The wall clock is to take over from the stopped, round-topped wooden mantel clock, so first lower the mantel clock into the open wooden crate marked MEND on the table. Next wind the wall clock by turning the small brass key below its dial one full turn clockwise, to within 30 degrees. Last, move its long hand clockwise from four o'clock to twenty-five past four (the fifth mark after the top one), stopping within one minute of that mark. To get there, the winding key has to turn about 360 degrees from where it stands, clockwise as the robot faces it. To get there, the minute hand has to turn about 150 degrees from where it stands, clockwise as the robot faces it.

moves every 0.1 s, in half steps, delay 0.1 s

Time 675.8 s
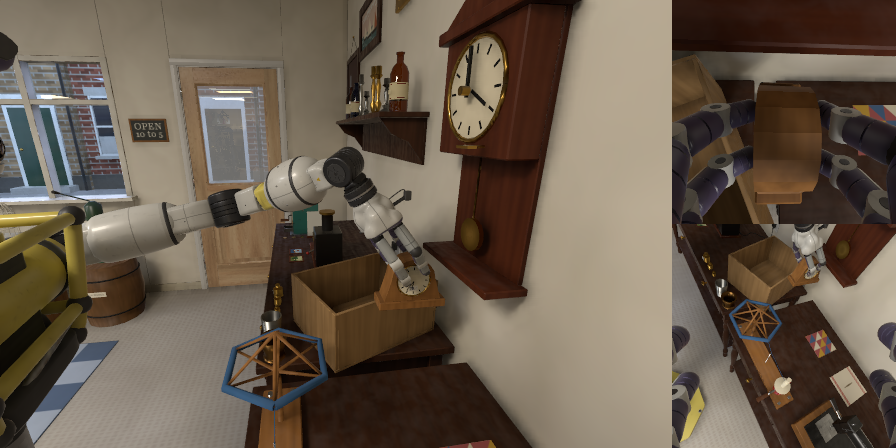C517 R421502303547560564588469465202t529383735i529616735m471616735r471384735e356540175 L548591451555584499511491401054t530541734i529461734m471459734r471538734e407562512

L442488596498488504500e464510581
L441496598498490504500
L441496598500490504500
L442494594500490504500
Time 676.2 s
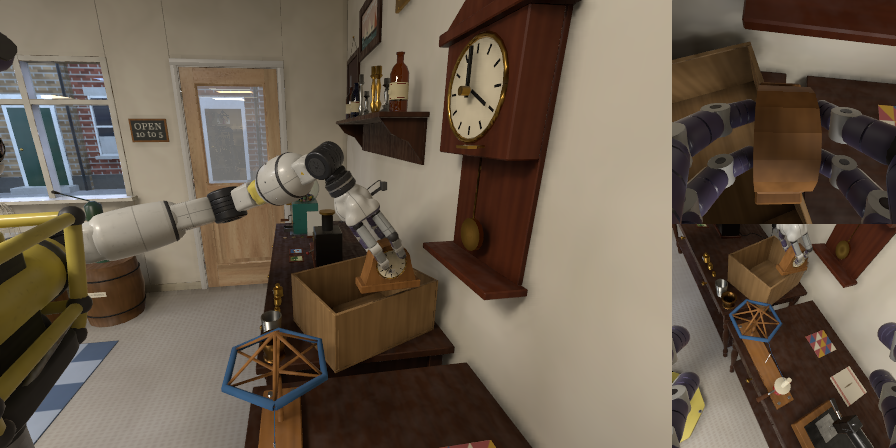C517 R421502303547560564588469465202t529383735i529616735m471616735r471384735e356540175 L536590472555583503520491402054t530541734i529461734m471459734r471538734e398565531

L444494588500490504500
L453496577500490504500
L465496563500492504500
L476494542
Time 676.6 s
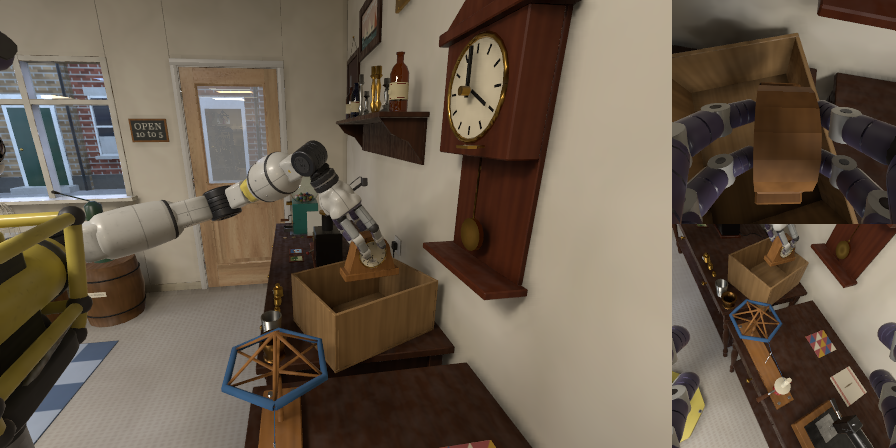C517 R421502303547560564588469465202t529383735i529616735m471616735r471384735e355539175 L525590490554584507527491404054t530541734i529461734m471459734r471538734e389567544

L482494525501496503500
L492496511
hold
hold
